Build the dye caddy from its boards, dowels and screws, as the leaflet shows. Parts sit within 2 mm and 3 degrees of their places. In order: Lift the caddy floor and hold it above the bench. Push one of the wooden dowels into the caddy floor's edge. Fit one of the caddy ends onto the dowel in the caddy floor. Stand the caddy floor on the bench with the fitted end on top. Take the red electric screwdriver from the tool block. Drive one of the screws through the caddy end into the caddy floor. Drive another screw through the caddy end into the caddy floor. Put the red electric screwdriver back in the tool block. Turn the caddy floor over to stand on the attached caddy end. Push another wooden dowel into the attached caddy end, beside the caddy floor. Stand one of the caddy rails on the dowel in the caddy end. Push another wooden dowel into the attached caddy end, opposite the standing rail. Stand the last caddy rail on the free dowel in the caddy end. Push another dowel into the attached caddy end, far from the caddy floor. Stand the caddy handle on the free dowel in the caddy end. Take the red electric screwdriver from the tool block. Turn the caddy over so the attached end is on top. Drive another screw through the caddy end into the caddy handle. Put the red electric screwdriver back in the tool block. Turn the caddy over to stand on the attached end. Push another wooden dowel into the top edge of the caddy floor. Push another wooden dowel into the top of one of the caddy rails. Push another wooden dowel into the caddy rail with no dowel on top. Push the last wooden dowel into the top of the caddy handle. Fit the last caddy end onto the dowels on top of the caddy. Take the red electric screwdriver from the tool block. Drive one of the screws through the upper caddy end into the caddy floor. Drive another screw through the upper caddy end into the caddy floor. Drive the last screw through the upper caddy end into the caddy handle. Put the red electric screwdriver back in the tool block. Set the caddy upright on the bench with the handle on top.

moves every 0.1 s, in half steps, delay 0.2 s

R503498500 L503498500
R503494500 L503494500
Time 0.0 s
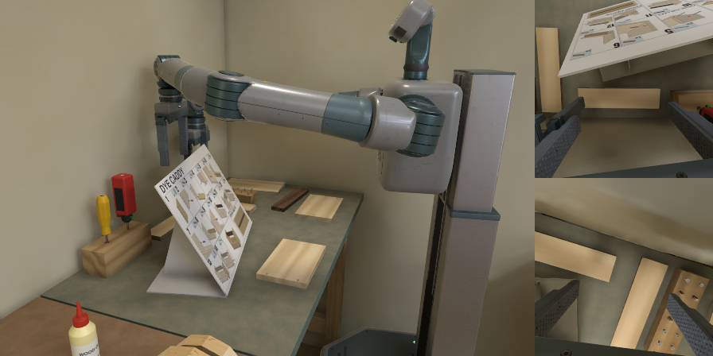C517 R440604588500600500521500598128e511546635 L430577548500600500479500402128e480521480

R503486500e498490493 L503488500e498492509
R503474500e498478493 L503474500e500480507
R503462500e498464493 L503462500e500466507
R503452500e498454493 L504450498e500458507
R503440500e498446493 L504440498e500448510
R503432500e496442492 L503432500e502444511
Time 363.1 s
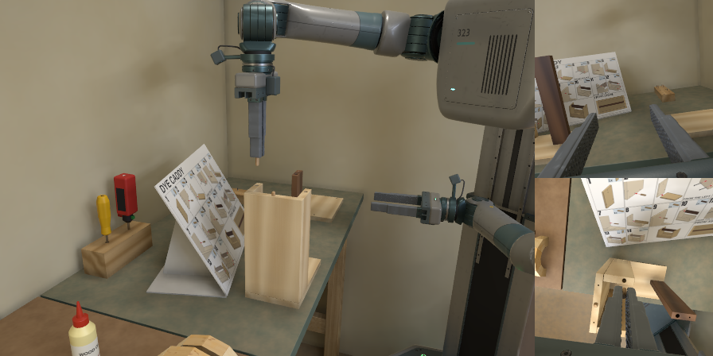C517 R495553464499600500535500594006e502475549 L575599520406501535535500594076e639588413

R503526500
R502538501
R502538501498500499500
R502536501
R503532500e499516492
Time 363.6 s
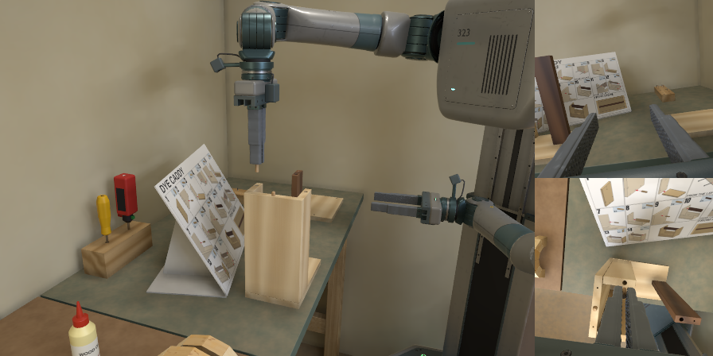C517 R494558464500600499536501593006e502478549 L575599520406501535535500594076e639588413

R503528500
R504522501
R503518500500500500500
R503514500
R503510500
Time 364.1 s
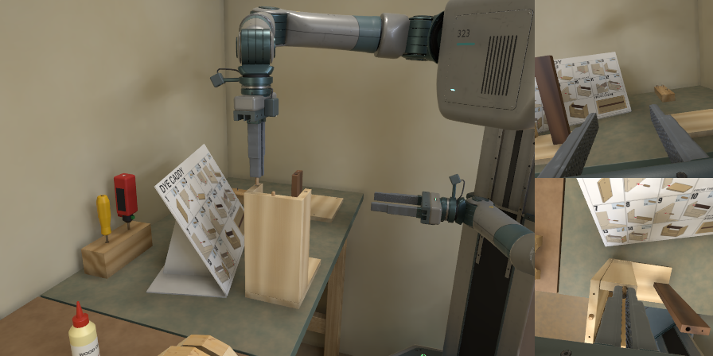C517 R494564464501600499536501593006e501482549 L575599520406501535535500594076e639589413

hold
hold
hold
R503512500
R503524500
R503534500
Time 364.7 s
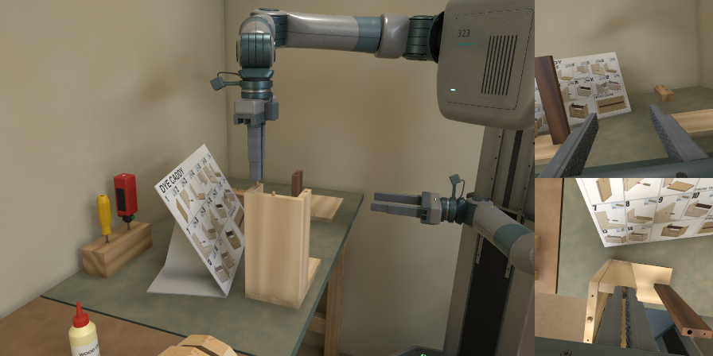C517 R494566464501600499536501593006e501483548 L575599520406501535535500594076e639589413

R503538500
R503532500
hold
R503520500
hold
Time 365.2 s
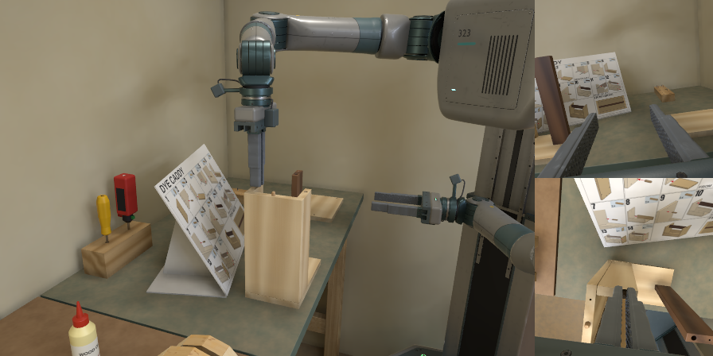C517 R494570464500600499536501593006e501485548 L576599520406501535535500594076e638589413

hold
R503508500
R503500500500500500511
R503498500
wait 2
R506494502
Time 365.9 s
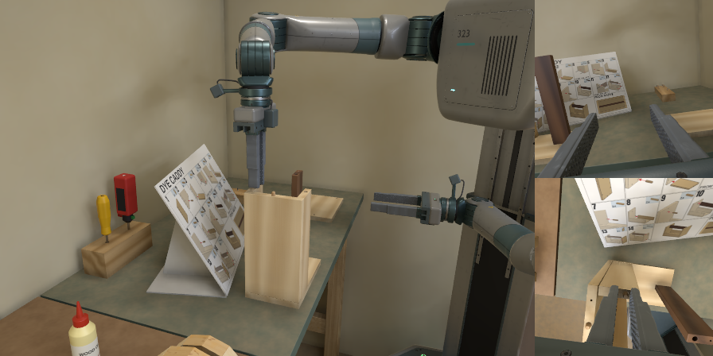C517 R494570464501600499535501594017e501485548 L575599520406501535535500594076e638589413

R504482501
R503468500
R500460500502500501500
R502462501e501476496
R503472500
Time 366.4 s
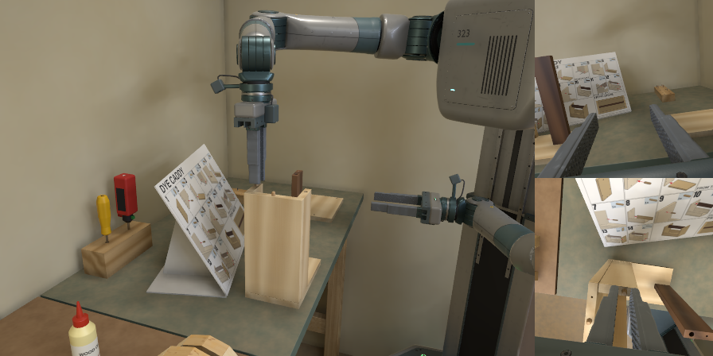C517 R494566464501600499536501593017e501484548 L575599520406501535535500594076e639589413

hold
hold
R503500500500500500483
hold
R503498500
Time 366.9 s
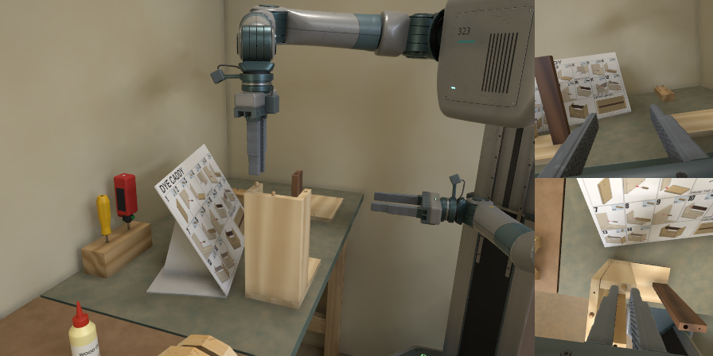C517 R494562465500600500536500593016e501480548 L575599520406501535535500594076e639587413

hold
R503504500
R503514500
R503526500
R503534500
R503536500
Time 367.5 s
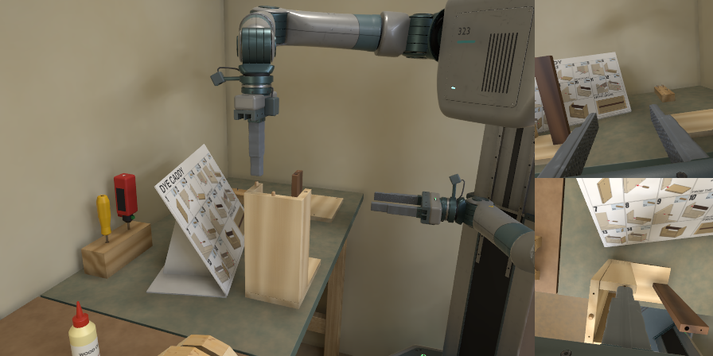C517 R494564464500600500536500593000e501481548 L575599520406501535535500594076e639588413

R502536501
R502532501
R502532501
hold
hold
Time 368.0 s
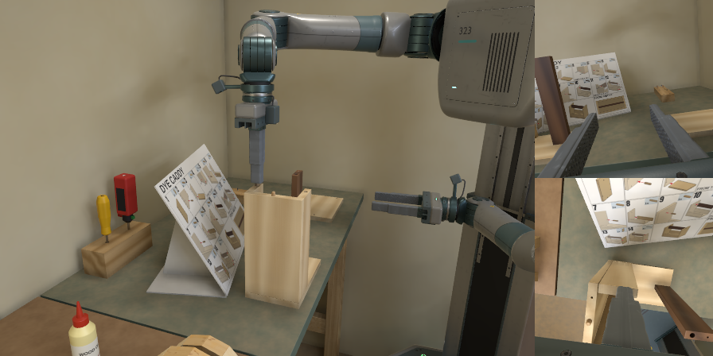C517 R494568464499600499535501593000e501484548 L576599520406501535535500594076e639587413

R502516501
R502500501
R503474500e502480501
R503448500498500499500
R506420499
R506410505
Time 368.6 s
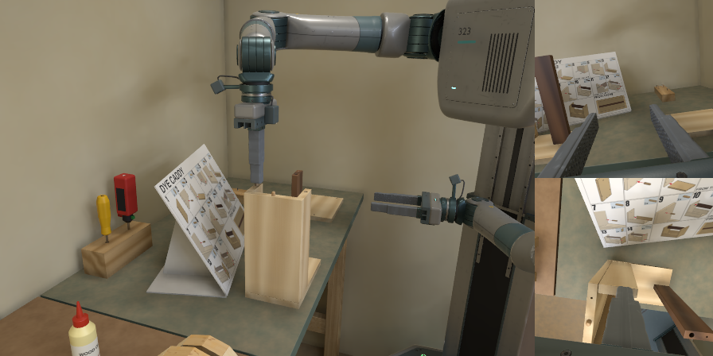C517 R494567464500600500535500593000e501484547 L575599520406501535535500594076e639588413

R504422515
R494442531501498498500
R483472560501494498500
R473496590500492500500e505496581
R467516620500490500500
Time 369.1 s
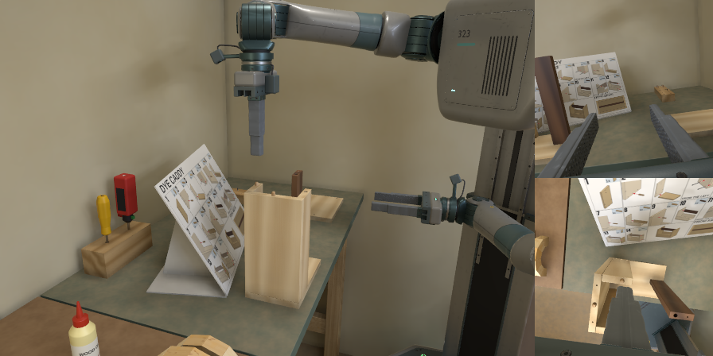C517 R494551466500600499535501594000e502475551 L576599520406501535535500594076e639589413

R463524640500490500517
R460526650500490500500
R459526652502490501500e530522627
R457524650502490501500e536516619
R459522649502490501500
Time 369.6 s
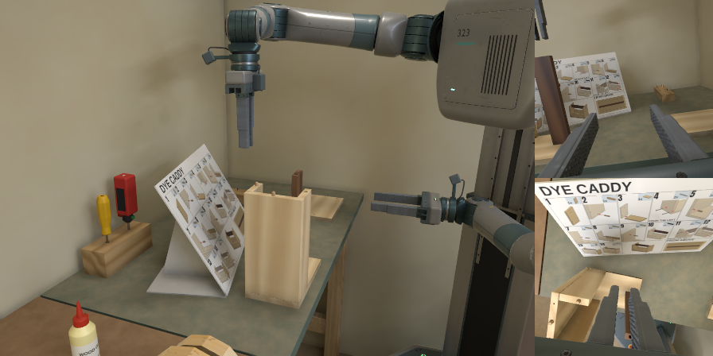C517 R486554492501600499528501596017e505477575 L575599520406501535535500594076e639588413

R457520650502492501500
R459518652503492500500
R458518653503492500500
R457518650502492501500e551512583
R457520650502492501500e553514580
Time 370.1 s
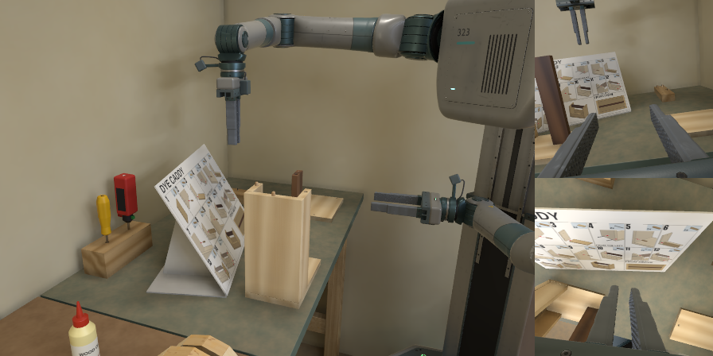C517 R477559525500600499522501598017e514482601 L575599520406501535535500594076e639588413

R459524649502492501500e548512566
R458534646502492501500e544518558
R459546644502492501500e538516546
R460556640502492501500
R463566637502492501500
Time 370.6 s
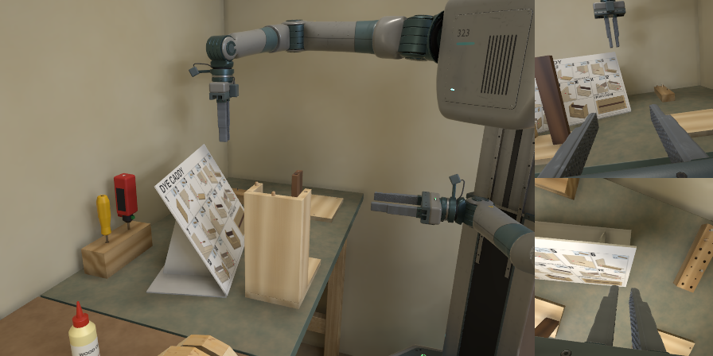C517 R467565558501600499515501599017e526485619 L575599520406501535535500594076e639589413

R463574632502492501500
R465580631502492501500
R464586625500492503500
R466594619500492503500
R469604609500492503500
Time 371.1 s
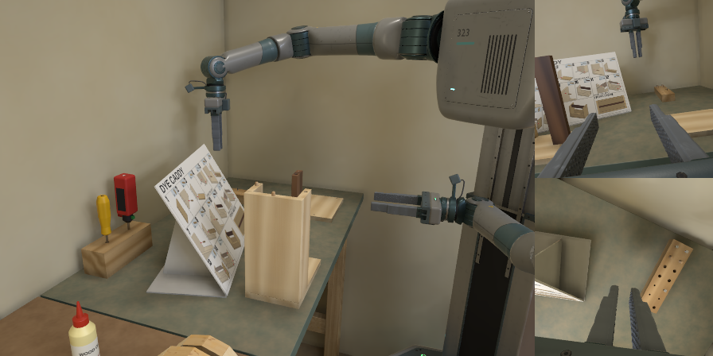C517 R458580589501600499509501600017e531490625 L575599520406501535535500594076e639588413

R473612597502492501500e468546459
R479614574503492502500
R483606550
R491582526
R497556510
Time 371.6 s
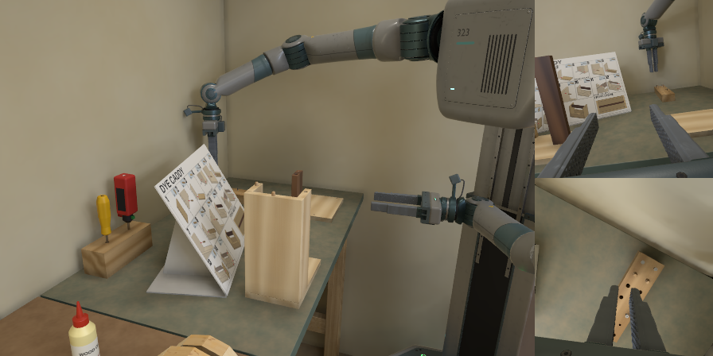C517 R451603613501600499503501600017e527499620 L575599520406501535535500594076e639588413

R500526503
hold
R501498498
hold
hold
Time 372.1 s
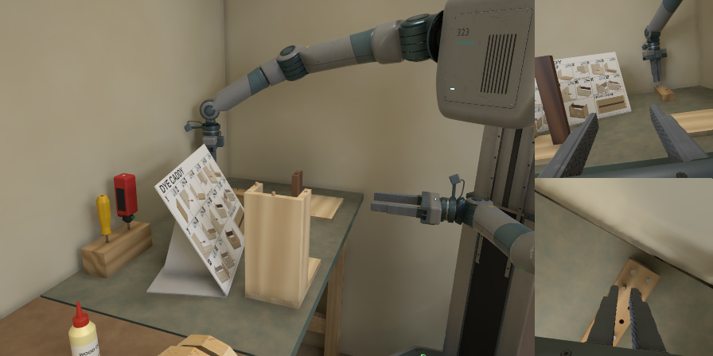C517 R449615616500600500502500600017e524507614 L575599520406501535535500594076e639588413

R503508500500498500500
R503518500
R503526500
R502528497
R504526498
R504522498
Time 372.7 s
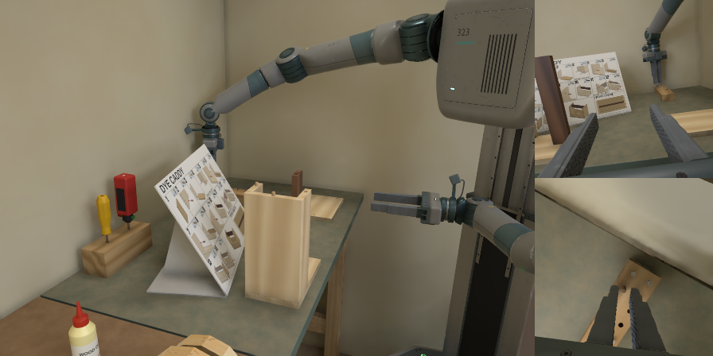C517 R449618616500600500501500600017e523509612 L575599520406501535535500594076e639588413

hold
hold
hold
R503496500500500500483
hold
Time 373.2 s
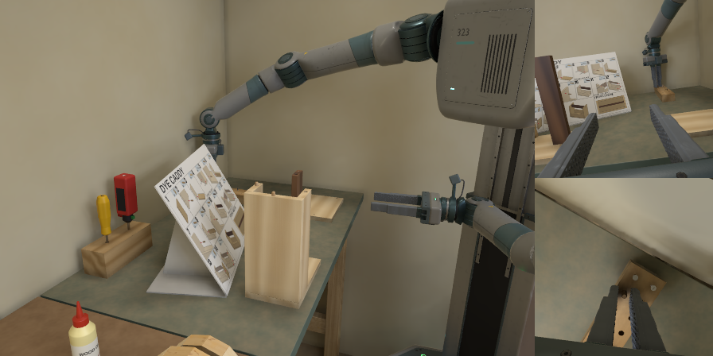C517 R449623616500600500501500600017e523512610 L575599520406501535535500594076e639588413

hold
hold
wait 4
R503482500
R504462498
R504428495
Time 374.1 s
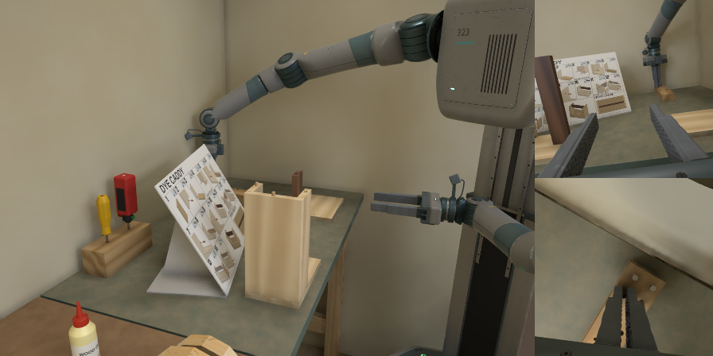C517 R449623616501600500501500600006e523512610 L575599520406501535535500594076e639588413

R508404489e517438540
R520388467499504502500e528426553
R534386438500506500500e535428554
R547396403500508500500e531442546
R557410380500510497500
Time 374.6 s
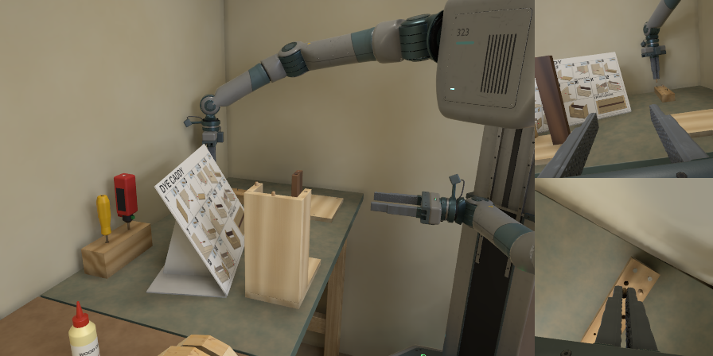C517 R450609615500600500501500600006e526502618 L575599520406501535535500594076e639588413

R562424364498510499500
R567434358498510499500
R569440352498508499500
R569446352500508497500e484482485
R570450350500508497500e473482472
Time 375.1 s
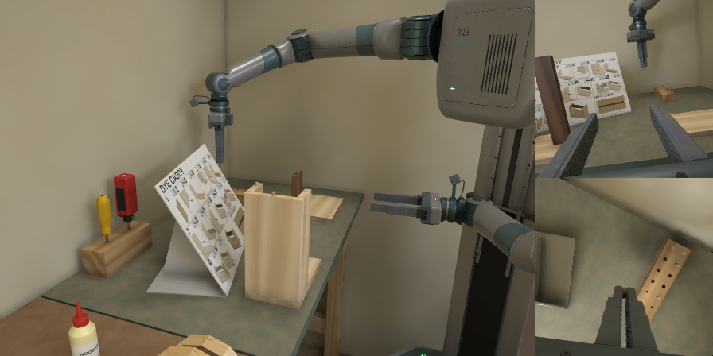C517 R461589590499600500508500600006e533492626 L575599520406501535535500594076e639588413

R570452350500508497500
R571454348498508499500
R570454350498508499500
R570454350498508499500e449486434
R570454350498506499500e443478420
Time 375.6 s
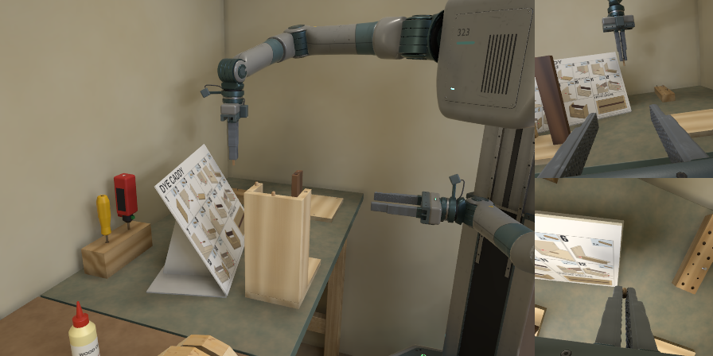C517 R475578557499600501515499599006e528489621 L575599520406501535535500594076e639588413

R568456349498506499500
R570456350498506499500
R570454350498508499500
R570454353498508499500e446474382
R570452353498508499500
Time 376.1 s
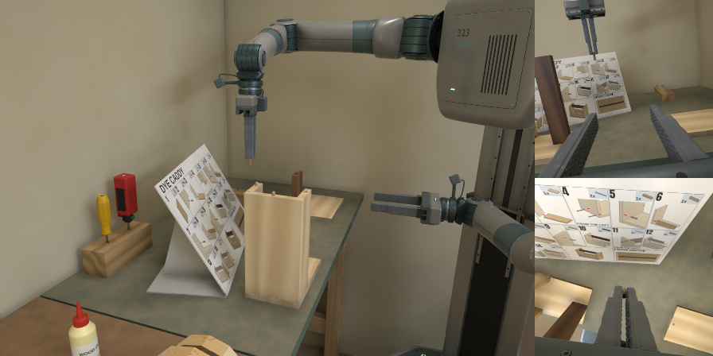C517 R490569524499600500520500598006e515485604 L575599520406501535535500594076e639588413

R567450353500508500500
R569450352500508500500
R569450352500508500500e471468351
R570452353498508499500e481468351
R568454356498510499500e491468351
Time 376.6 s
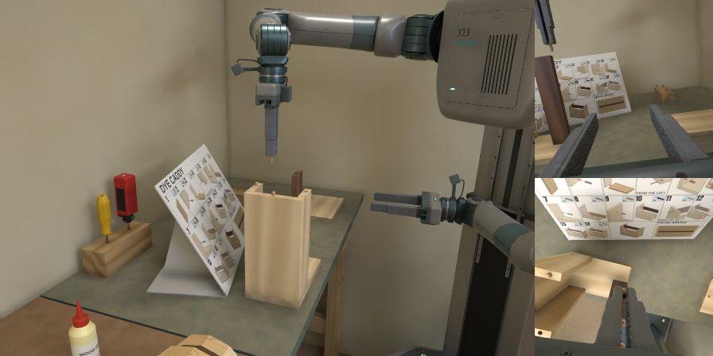C517 R504559492499600500526500597006e505479575 L575599520406501535535500594076e639588413

R563468365498510499500
R555484384498510499500
R541502416
R527514448499504502500
R514512475
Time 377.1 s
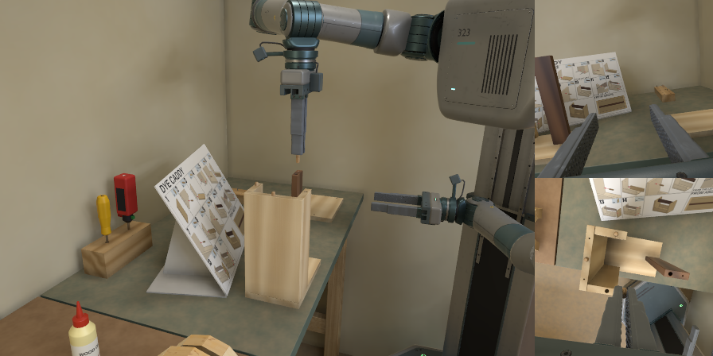C517 R518551461500600501533499594006e502473544 L575599520406501535535500594076e639588413

hold
R503500500
hold
hold
hold
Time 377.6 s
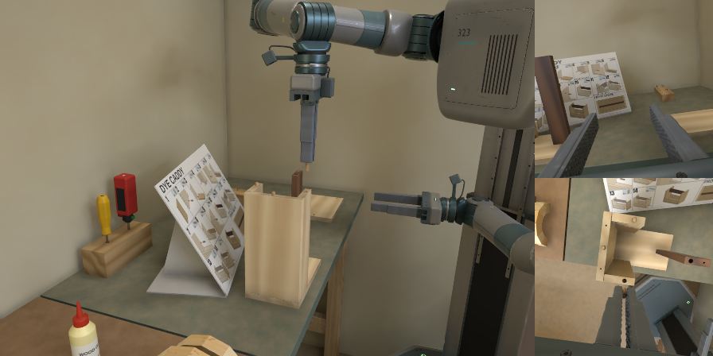C517 R521553454500600500535500594006e503474536 L575599520406501535535500594076e639588413

hold
R502500501
R500500503
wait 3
R503512500498502499500
R503526500
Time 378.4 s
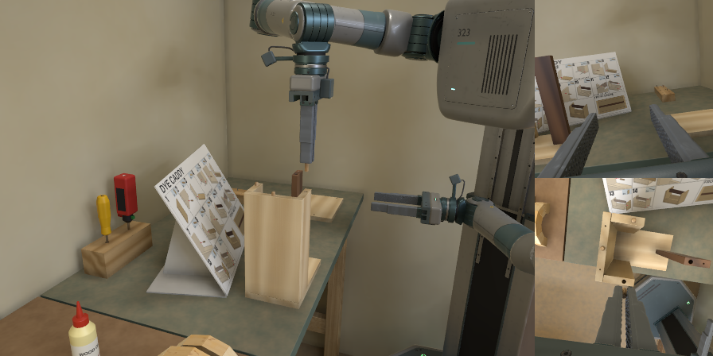C517 R521553455500600500535500594006e503474537 L575599520406501535535500594076e639588413

R503536500497502498500
R502538501497502500500
R502536501
R504532501e498516499
R503526500e498514499
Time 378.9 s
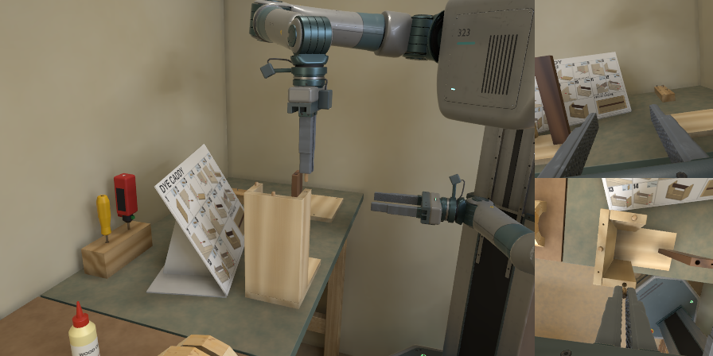C517 R521560455501600499536501593006e502478537 L575599520406501535535500594076e639588413

R503522500e500512493
R503520500e500510497
R503516500e500512497
Re500508497
hold
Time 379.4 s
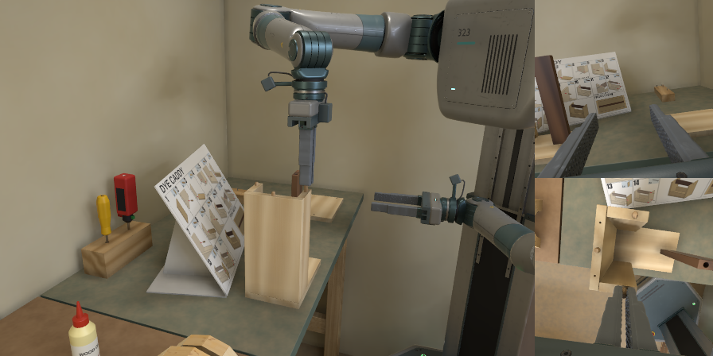C517 R521565455500600499536501593006e502481537 L575599520406501535535500594076e639588413

hold
hold
hold
R503512500
R503518500
R503512500
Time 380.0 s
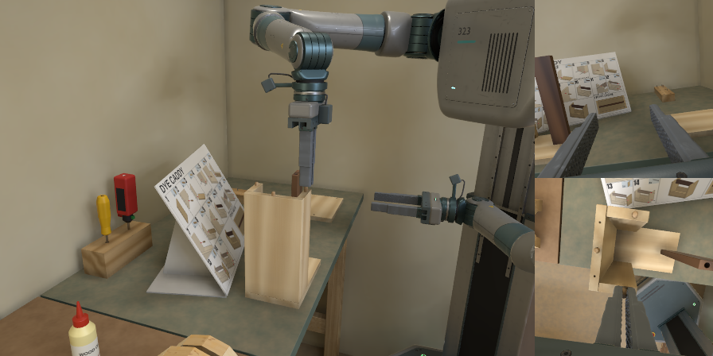C517 R521566455500600499536501593006e502482537 L575599520406501535535500594076e639588413

R503502500500500500511
R503498500
hold
hold
hold
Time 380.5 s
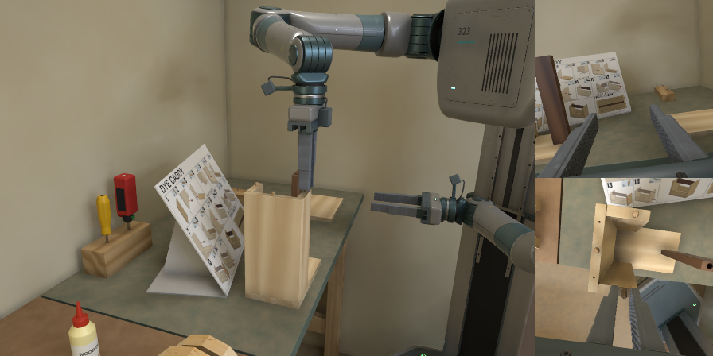C517 R521567454500600499536501593017e502483536 L575599520406501535535500594076e639588413

R503488502
R502480501501500498500
R500474500503498500500
R500474500
R502482501
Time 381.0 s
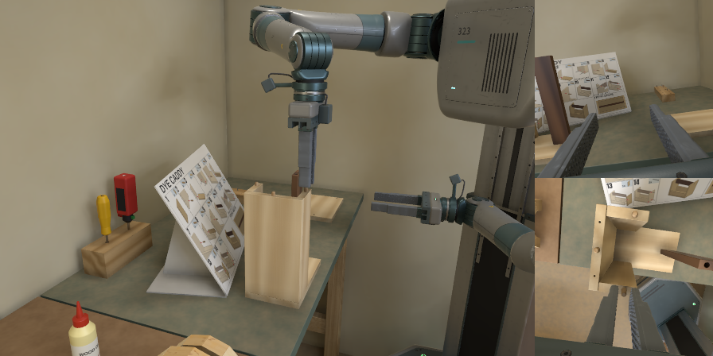C517 R521565455501600499536501593017e502482537 L575599520406501535535500594076e639588413

hold
hold
R503498500500500500483
hold
R503498500
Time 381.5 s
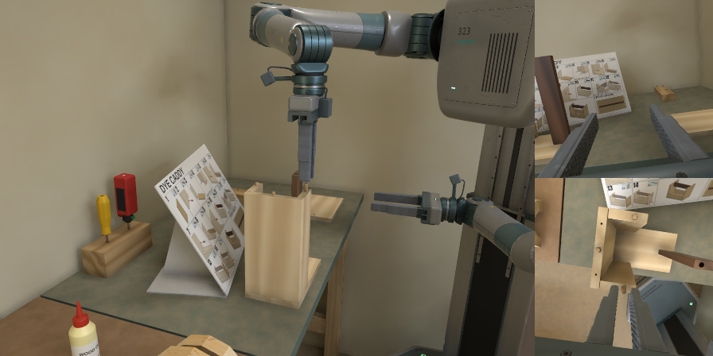C517 R521563455500600500535500594017e502480536 L575599520406501535535500594076e639588413

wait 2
R502506501
R502514501
R503524500
R503526500
R503528500
